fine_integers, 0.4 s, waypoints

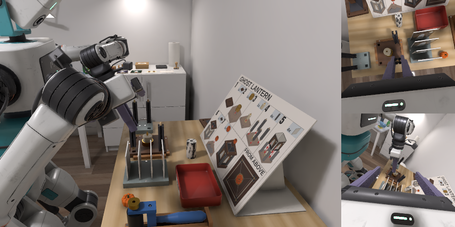R 338 -244 267, 18 90 -40, 91 0 41, 128. L 384 -79 121, 39 -6 -92, -14 -99 0, 19. Camera 353 -786 469, 21 89 -40, 97 -23 0
33831,-24395,26720,-13871,-18204,-13484,12800,38361,-7901,12115,30414,-2068,6208,1923

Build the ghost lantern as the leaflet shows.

33834,-24391,26693,-13871,-18203,-13483,12800,38313,-7920,10255,30417,-2076,6214,21
